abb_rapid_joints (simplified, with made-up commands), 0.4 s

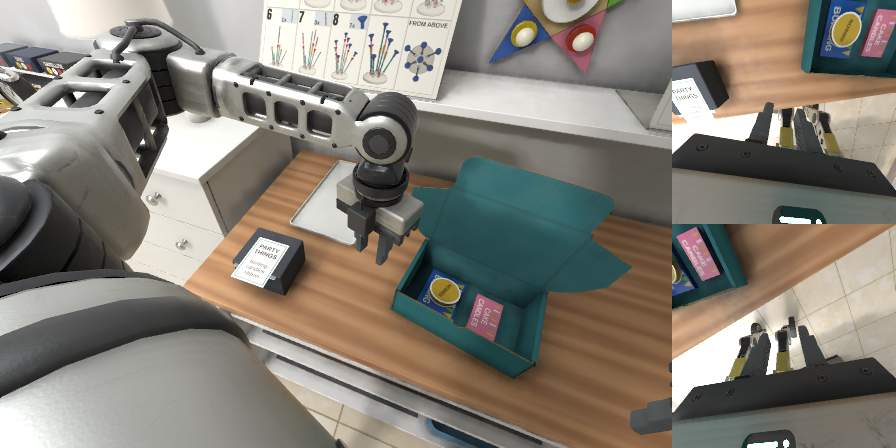R joints 107 52 -117 125 91 -72 68, 356 -188 204, 2 2 -100, 4 -100 -2, 40. L joints 92 55 -98 125 87 -83 67, 357 191 208, 1 -1 -100, -5 -100 1, 30. Torso joints 471. Base. Head 40 46. Camera 102 52 565, 53 45 -72, 64 -77 0
T_ROB_R: MoveAbsJ [107.4,52.0,-116.8,125.0,91.0,-71.9,68.0], v10, fine, tool0;
T_ROB_R: g_MoveTo 39.7;
T_ROB_L: MoveAbsJ [92.2,55.1,-98.3,124.6,87.0,-82.9,66.7], v10, fine, tool0;
T_ROB_L: g_MoveTo 29.8;
Set_torso [470.6];
Set_base [0.0,0.0,0.0];
Set_head [40.0,46.1];

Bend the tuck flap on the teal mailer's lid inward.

T_ROB_R: MoveAbsJ [105.6,54.0,-113.7,120.0,91.7,-66.6,47.6], v150, fine, tool0;
T_ROB_R: g_MoveTo 38.8;
T_ROB_L: MoveAbsJ [93.0,56.6,-95.1,120.2,88.5,-80.0,46.8], v150, fine, tool0;
T_ROB_L: g_MoveTo 21.8;
Set_base [0.0,-0.1,0.0];
